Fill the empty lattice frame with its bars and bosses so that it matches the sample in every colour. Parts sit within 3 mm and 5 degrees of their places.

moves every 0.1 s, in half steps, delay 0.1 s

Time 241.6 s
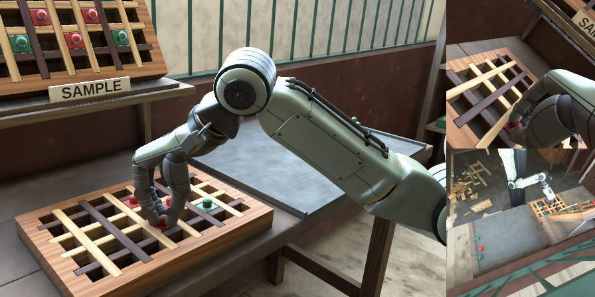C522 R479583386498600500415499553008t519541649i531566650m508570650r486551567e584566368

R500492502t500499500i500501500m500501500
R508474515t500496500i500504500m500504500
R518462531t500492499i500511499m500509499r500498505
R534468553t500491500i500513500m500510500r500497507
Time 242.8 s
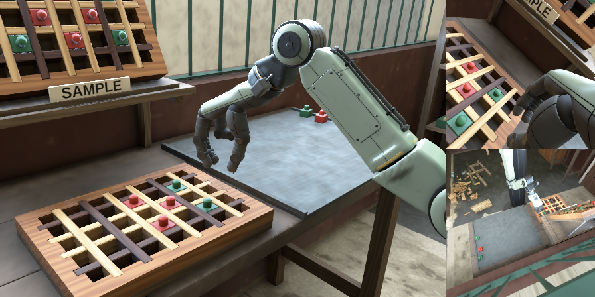C522 R505575428498600499417499555029t519532649i530580650m508580650r486548580e589566371

R553500588501502498500
R554500590501504498500
R556502589
R555500587
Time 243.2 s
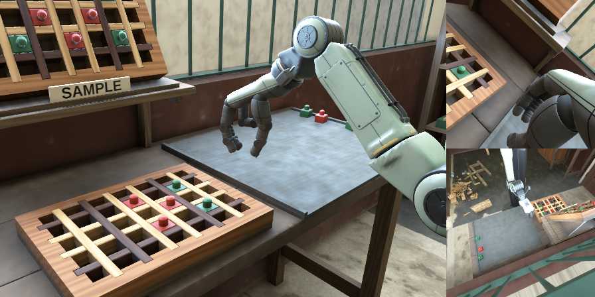C522 R517575448498600500418499557029t519532649i530580650m508580650r486548580e587566376

R555500587
R555500587501504498500
R553500588
R553500588
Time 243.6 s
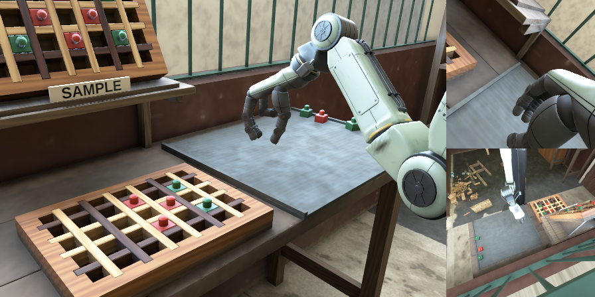C522 R530575467499600500418499558029t519532649i530580650m508580650r486548580e585564387

R556500589500502500500
R556500589
R555500587502502500500
R555498587
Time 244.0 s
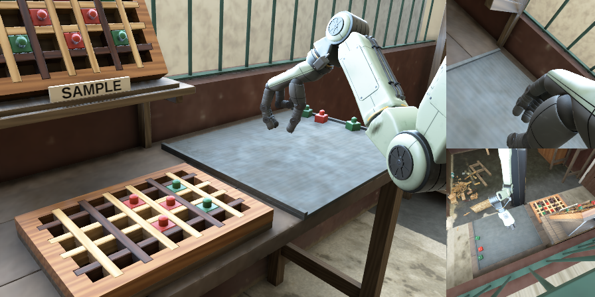C522 R542575487498600499419499559029t519532649i530580650m508580650r486548580e586561401

R555498587501504498500
R556500589
R554500590
R553500588502502500500
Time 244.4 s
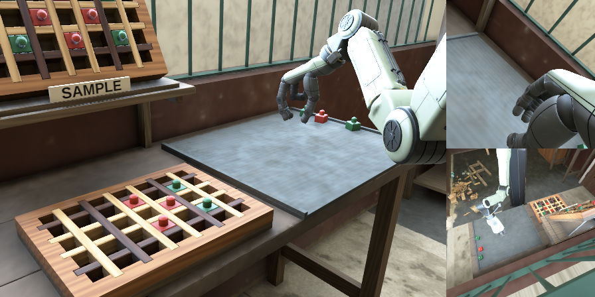C522 R555575507499600499420500560029t519532649i530580650m508580650r486548580e589554416

R555500587
R555498587502502500500
R555498587
R554500590504504499500
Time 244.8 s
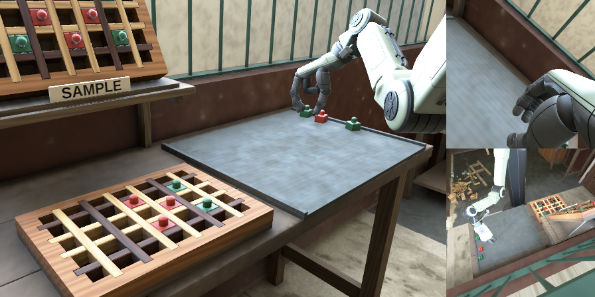C522 R567575527499600499420500560029t519532649i530580650m508580650r486548580e594544432

R553500588
R549502578
R542506570
R535512557502502500500
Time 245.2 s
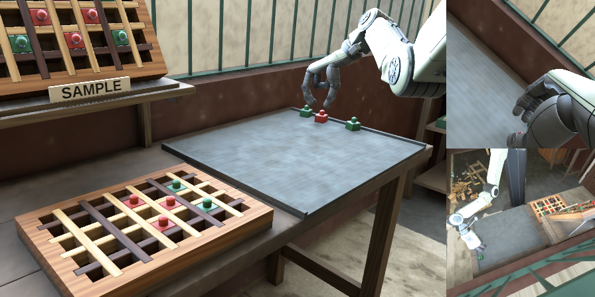C522 R578576545499600499421500562029t519532649i530580650m508580650r486548580e599530446

R525518541
R515516525
R505508511
hold
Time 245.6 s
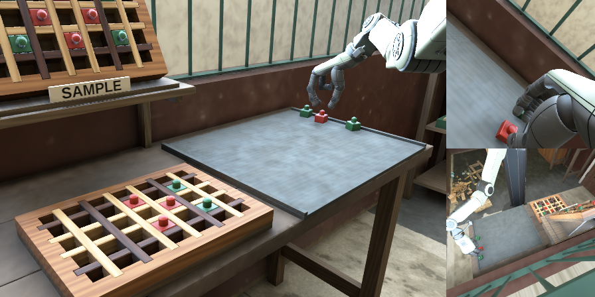C522 R582579551499600499422500562029t519532649i530580650m508580650r486548580e601523451

hold
hold
hold
R498500500
hold
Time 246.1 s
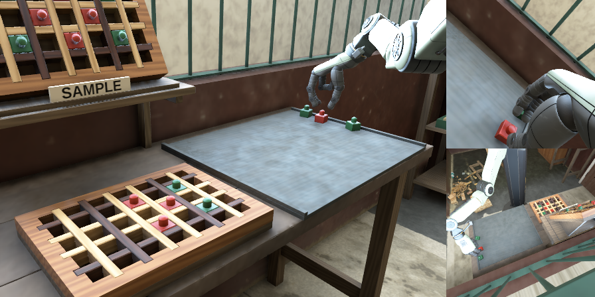C522 R582579551499600500422500562029t519532649i530580650m508580650r486548580e601523451

R498500500
hold
hold
hold
R502514500500500498500t500504500i500497500m500497500
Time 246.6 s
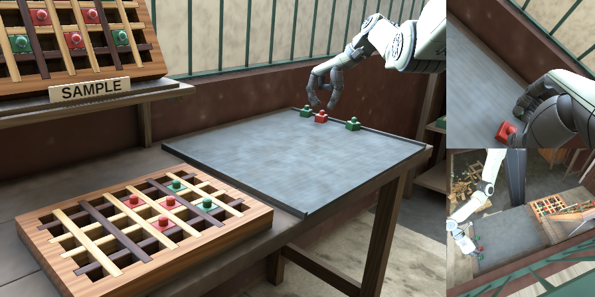C522 R582579551499600500422500562029t519532649i530580650m508580650r486548580e601523451

R504526499t500505500i500495500m500496500
R504526499t500505500m500496500
R502518500t500504500i500495500m500496500
Rt500504500i500495500m500496500
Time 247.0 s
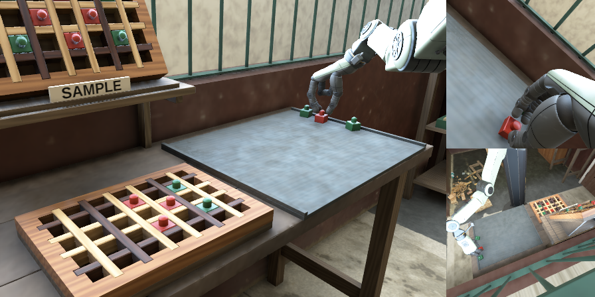C522 R583585551500600499422500562019t519537649i530575650m508575650r486548580e601523451

Rt500504500i500495500m500496500
R500500500t500504500i500495500m500496500
Rt500505500i500495500m500496500
Rt500505500i500495500m500496500
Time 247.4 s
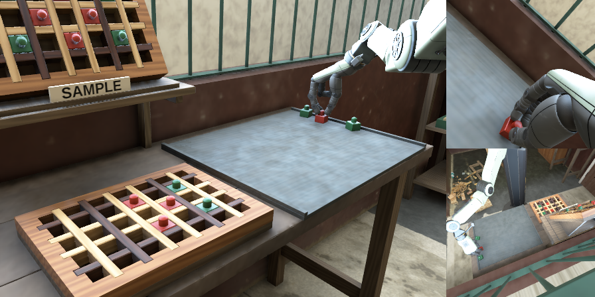C522 R583585551500600500422500562009t519542649i531569650m508570650r486548580e601523451

Rt500500499i500499500m500495500
Rt500504498i500498499m500499499
Rt501508497i499496498m500498498r500501497
R500498500t501508498i499497499m500500499r500500496
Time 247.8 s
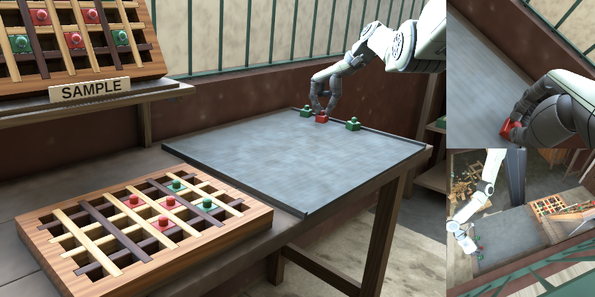C522 R583585551500600500422500562007t519542648i531568650m508569650r486548579e601523451

R500490500m500498499
R500468500r500500497
R497446497r500500497
R487442483r500500497
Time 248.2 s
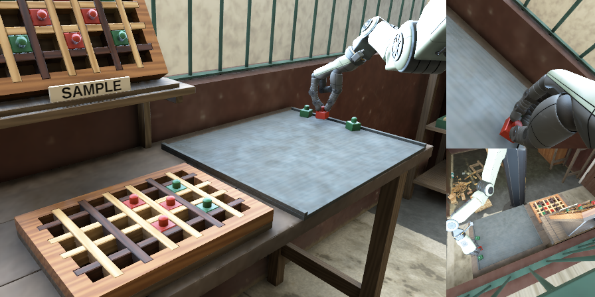C522 R582578551500600500422500562006t519543648i530569650m508570650r486548574e601524450

R475450467500502500500i499495498r500501497
R465462453t501508498m500496498r500501497
R456478441r500501497
R449492430498500500500r500501497
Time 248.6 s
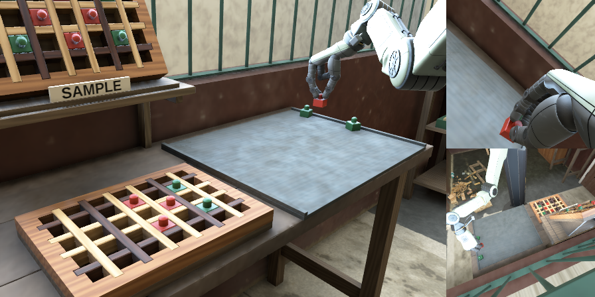C522 R575569541500600501422500563006t519543648i530568650m508569649r486549570e597534442

R443498422498502500500
R438500417
R438502417498502500500r500502499
R440502416
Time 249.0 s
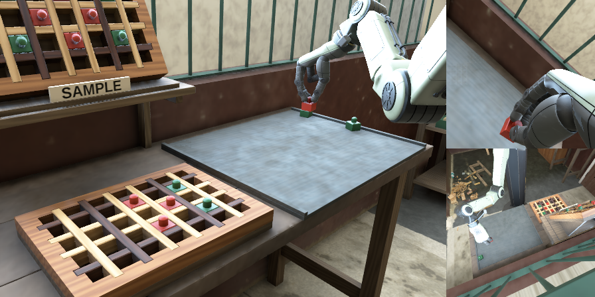C522 R562569523500600501424499565006t519543648i530568650m508569649r486551568e591546428

R440502416498502500500
R438502417
R438502417
R440502416498502500500
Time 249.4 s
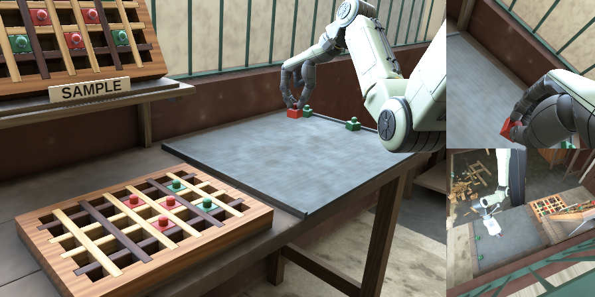C522 R549569505500600501424499566006t519544648i530568650m508569649r486552568e586555415

R440500416
R440500418
R440500418498502500500
R440502418
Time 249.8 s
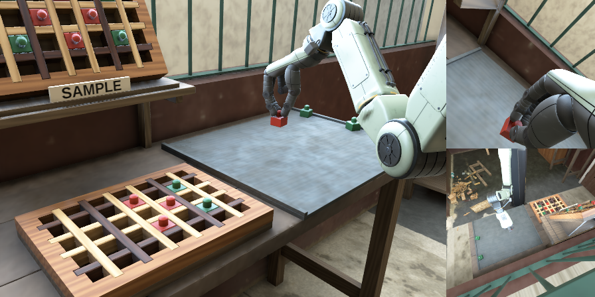C522 R536569486500600501426499567006t519544648i530568650m508569649r486552568e582560401

R440500418499502502500
R440500418
R440500418
R440500418498502500500
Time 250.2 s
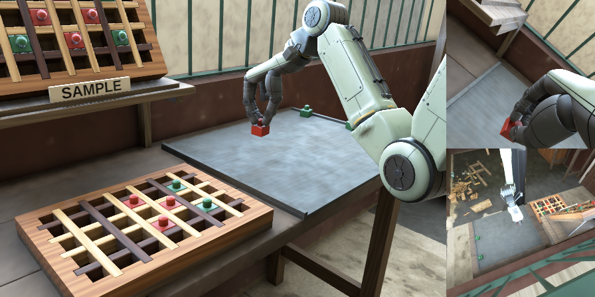C522 R522569468500600501427499568006t519544648i530568650m508569649r486552568e581563390

R440500418
R440500418
R440500418499502502500
R440500418
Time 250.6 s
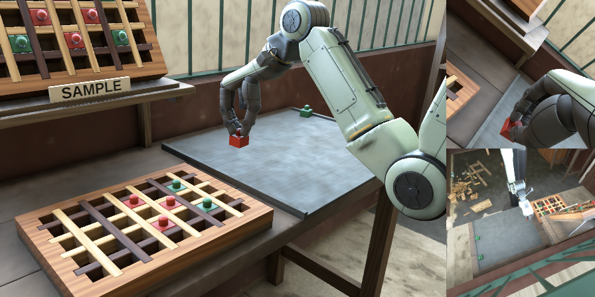C522 R508569449499600501428499569006t519544648i530568650m508569649r486552568e580565382

R442500418500502500500
R442500418
R440500418
R440500418499502502500
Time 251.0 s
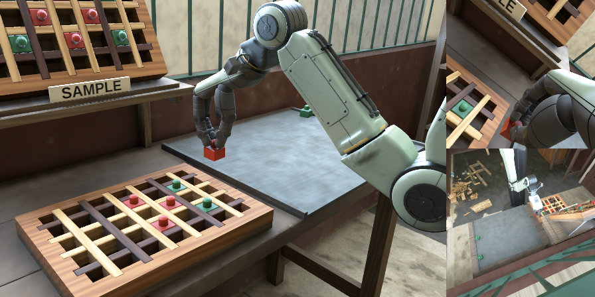C522 R495569430500600502429499570006t519544648i530568650m508569649r486552568e578565377

R440500418
R440500418
R440498418498502500500
R442500418
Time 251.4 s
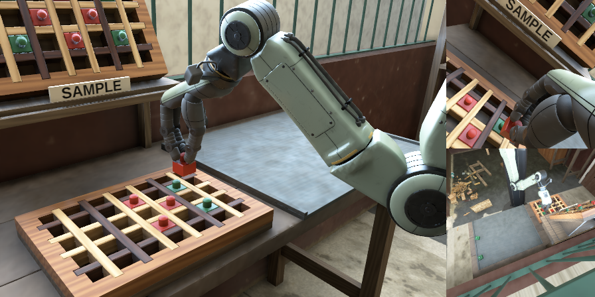C522 R482569412499600501431498572006t519543648i530568650m508569649r486552568e572564374

R440500418
R443502420500502500500
R444510424
R449518430
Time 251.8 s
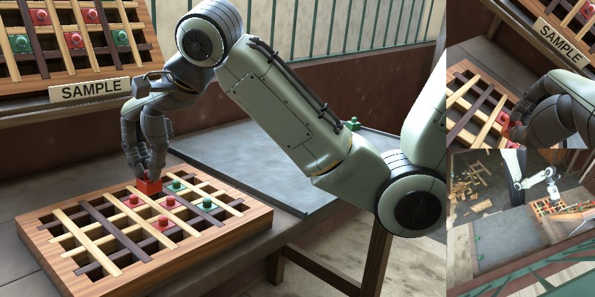C522 R469570394499600502432498573006t519544648i530568650m508569649r486552568e563562369

R465526451
R481528474499500502500
R494518491
hold
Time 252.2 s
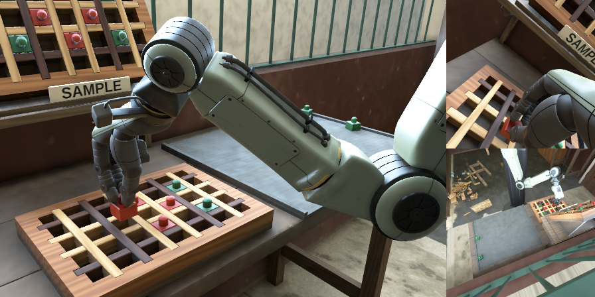C522 R463575387499600502432498573006t519543648i530568650m508569649r486552568e562562367

hold
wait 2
R502498500
hold
hold
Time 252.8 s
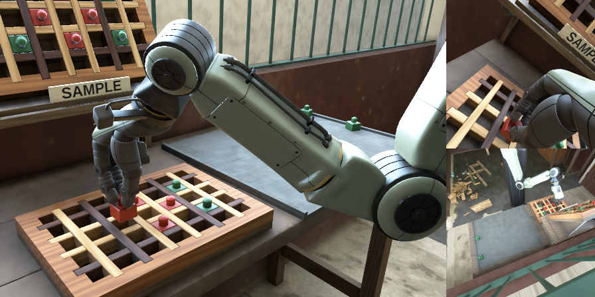C522 R463575387498600501432498573006t519543648i530568650m508569649r486552568e562562367

R500500498
R500508498498502500500
R500514500498504500500
R500516500
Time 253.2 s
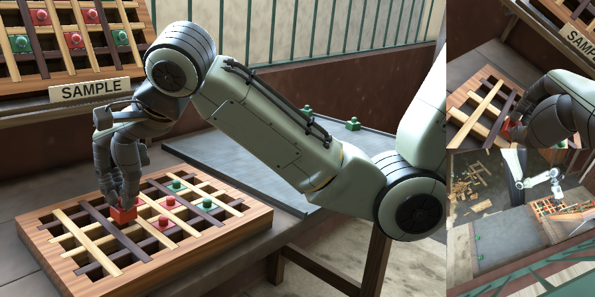C522 R463576386498600501433498574006t519543648i530568650m508569649r486552568e563562367

R500518500
R500522500
R500526500498500500500
R500522500
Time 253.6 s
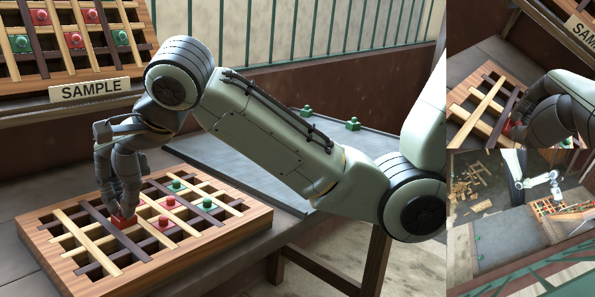C522 R463581386498600500433499574006t519544648i530568650m508569649r486552568e565563367

R502514500
R500506500
hold
R500500500
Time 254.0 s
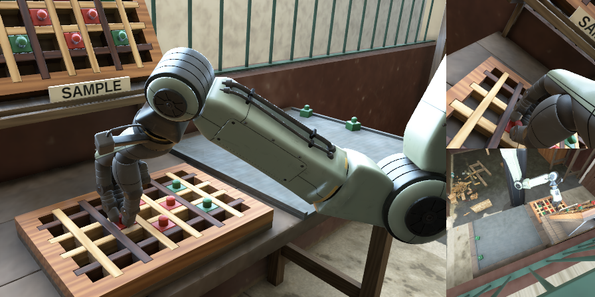C522 R463583386498600500433499574006t519544648i530568650m508569649r486552568e566563368

hold
Rt501506498i500497499m500497499
R500498500t500502500i500499500m500499500
R500496498t500499500i500501500m500501500
hold
Rt500499500i500501500m500501500
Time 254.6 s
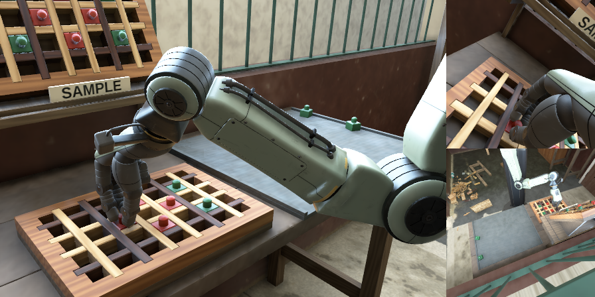C522 R463583386498600500433499574009t519542649i531569650m508570649r486552568e566563367

R500498500i500501500m500501500
R502492501t500497500i500503500m500503500
R511476512t500494500i499508500m500508500r500498503
R523462525t500491500i500510500m500509500r500499506
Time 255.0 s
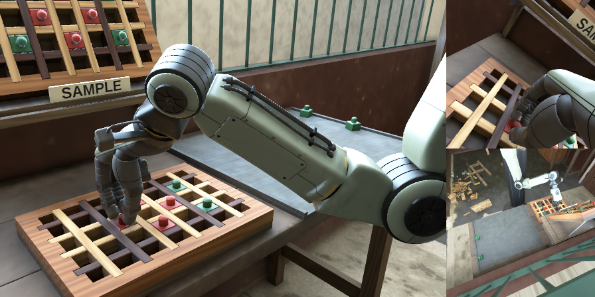C522 R464580387498600500433499574015t519539649i531573650m508574649r486552568e566563368

R542468545500502498500i500507500m500506500r500499506
R561480563r500499507
R570490573r500498505
R571496575500502500500r500498505
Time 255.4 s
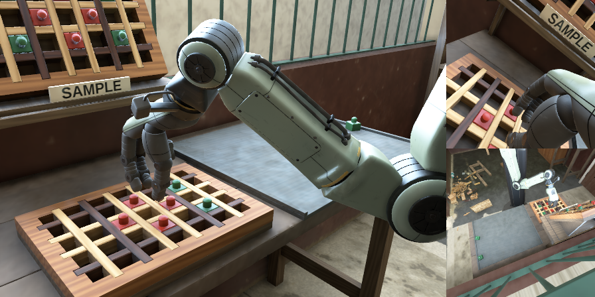C522 R476575400498600499433499575028t519533649i531580650m508580649r486549577e573564371

R571500575
R571502575
R571502575501502498500
R570500573
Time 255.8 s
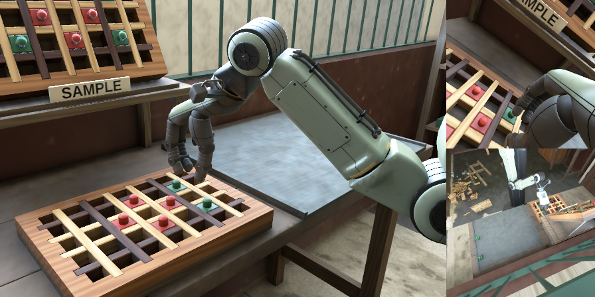C522 R492575417498600499434500575028t519532649i531580650m508580649r486548580e583566372

R570500573502502500500
R570500573
R571500575501502498500
R571502575501504498500
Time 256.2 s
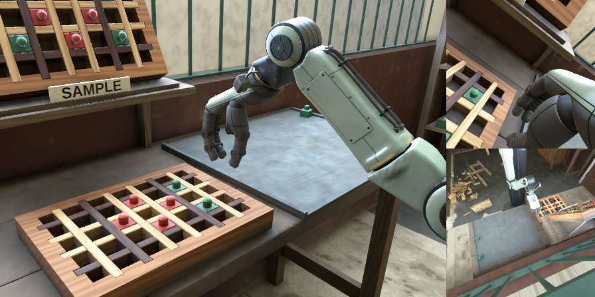C522 R508575434499600499435500576028t519532649i531580650m508580649r486548580e589566371

R568500574
R568500574
R571500575
R571500575501502498500
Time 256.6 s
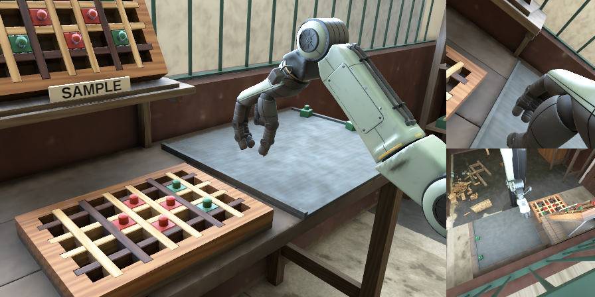C522 R524575450498600499436499577028t519532649i531580650m508580649r486548580e589566373

R571500575
R570500573
R570500573500504500500
R571500575
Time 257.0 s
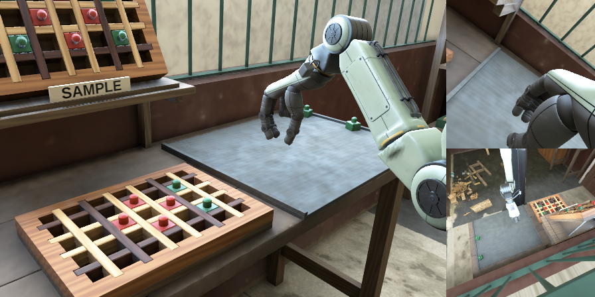C522 R540575467498600499437500578028t519532649i531580650m508580649r486548580e588566380

R569500575501502498500
R568500574
R570500573501502498500
R571500575
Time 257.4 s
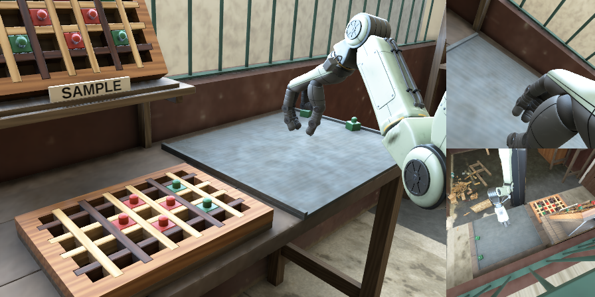C522 R556575484499600499438500578028t519532649i531580650m508580649r486548580e590564392

R571500575
R570500573501502498500
R570498573501504498500
R568498574
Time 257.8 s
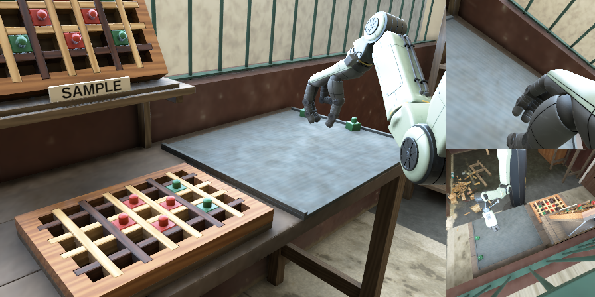C522 R571575501500600499439500579028t519532649i531580650m508580649r486548580e593559405

R571500575
R571500575502502500500
R570500573
R570500573
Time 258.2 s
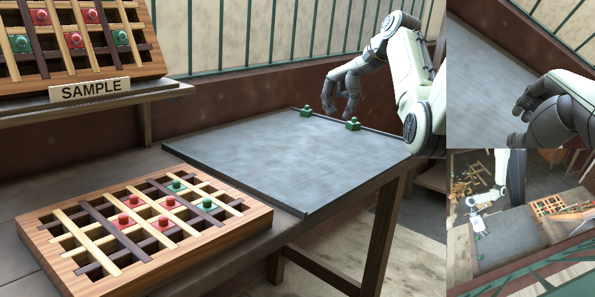C522 R587576517499600499439500580028t519532649i531580650m508580649r486548580e600553419

R568504572502502500500
R562508567501504498500
R546516550
R528518530
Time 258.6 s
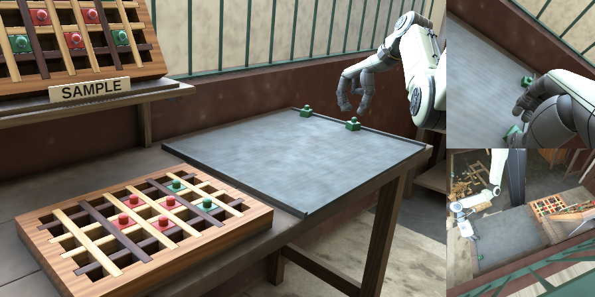C522 R601578532500600499441501580028t519532649i531580650m508580649r486548580e606544430

R512512514
R501504504
hold
hold
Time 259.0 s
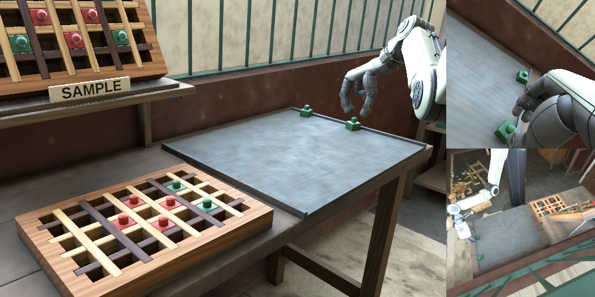C522 R603579533500600499441501581028t519532649i531580650m508580649r486548580e607543431

hold
hold
hold
R498500500
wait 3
R502512500500500502500t500504500i500496500m500497500
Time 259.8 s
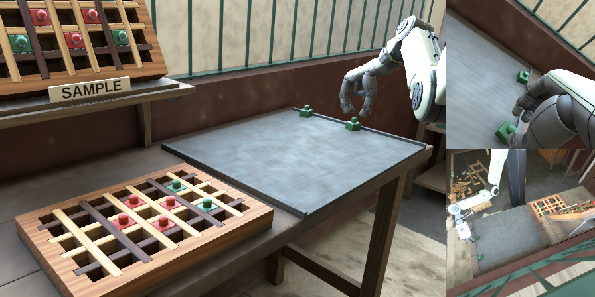C522 R602579533500600500441500581028t519532649i531580650m508580649r486548580e607543431

R502526500t500505500i500494500m500496500
R502526500t500505500m500496500
R500518500t500505500i500494500m500496500
R500510500t500504500i500494500m500496500
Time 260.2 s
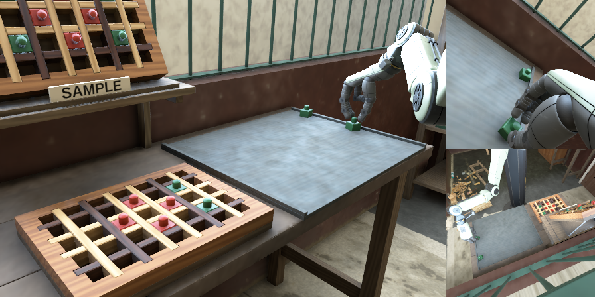C522 R603584533500600500441500581019t519537649i531574650m508576649r486548580e607544430

Rt500504500i500494500m500496501
Rt500505500i500494500m500496501
Rt500505500i500494500m500495500
Rt500500499i500498500m500494500
